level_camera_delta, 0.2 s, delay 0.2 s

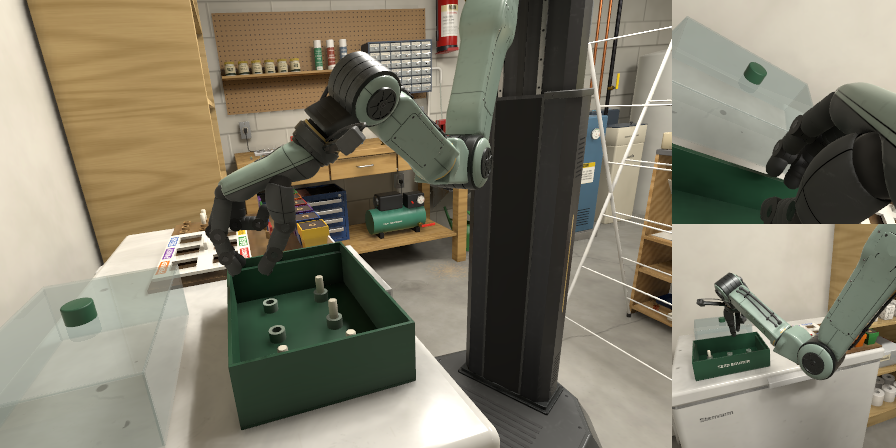R -128 187 458, -19 98 -4, -98 -19 2, 19, tips 19 37 148, 31 74 149, 8 75 150, -14 48 79. Base. Camera 297, -2 30 95, 100 8 0

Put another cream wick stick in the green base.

R455502591501499500501t500500501i500500500m500500501r500500499 B500500500
